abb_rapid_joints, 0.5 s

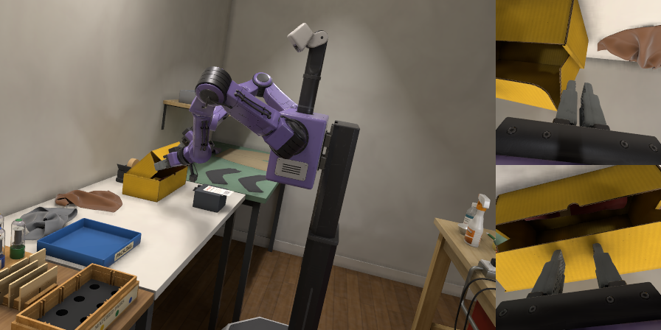R joints 127 24 45 112 -96 -57 111, 565 -95 184, 61 1 -79, -1 100 1, 43. L joints 125 29 32 125 -156 -55 143, 552 106 162, 82 -26 -51, 30 95 0, 11. Torso joints 765. Base. Camera -62 1491 554, 19 -96 -22, -96 -23 17
T_ROB_R: MoveAbsJ [127.1,24.1,45.1,112.2,-96.4,-56.7,111.4], vmax, fine, tool0;
T_ROB_R: g_MoveTo 42.9;
T_ROB_L: MoveAbsJ [125.4,29.4,31.9,125.0,-155.6,-54.9,142.5], vmax, fine, tool0;
T_ROB_L: g_MoveTo 10.9;
Set_torso [765.0];
Set_base [0.0,0.0,0.0];

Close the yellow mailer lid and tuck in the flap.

T_ROB_R: MoveAbsJ [126.9,24.0,45.1,111.9,-96.3,-56.8,111.3], vmax, fine, tool0;
T_ROB_R: g_MoveTo 43.1;
T_ROB_L: MoveAbsJ [146.6,10.1,21.3,115.2,-117.3,-13.8,115.9], vmax, fine, tool0;
T_ROB_L: g_MoveTo 2.9;
